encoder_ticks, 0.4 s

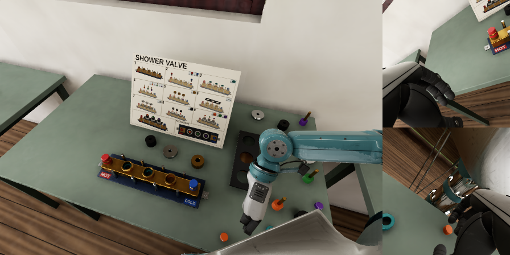R joints 35 66 -69 127 90 -70 -86, 194 -223 75, 0 -1 -100, -70 71 0, 26, tips 16 19 106, 17 75 107, 6 44 74. L joints -24 52 28 132 55 -72 10, 346 393 179, 0 0 -100, -99 15 0, 29, tips 15 -25 124, 24 -69 125, 7 -69 126. Torso joints 409. Base. Head -19 50. Camera 111 -25 621, 61 -20 -77, -32 -95 0
2446,2804,1267,3488,3076,1247,1074,26,16,19,106,17,75,107,6,44,74,1775,2636,2371,3549,2670,1229,2164,29,15,-25,124,24,-69,125,7,-69,126,409,0,0,2048,1837,2617

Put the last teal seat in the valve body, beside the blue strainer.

2366,2900,1228,3481,3052,1288,876,26,16,19,106,17,75,107,6,44,74,1776,2637,2370,3548,2669,1229,2165,29,15,-25,124,24,-69,125,7,-69,126,409,0,0,2048,1837,2617
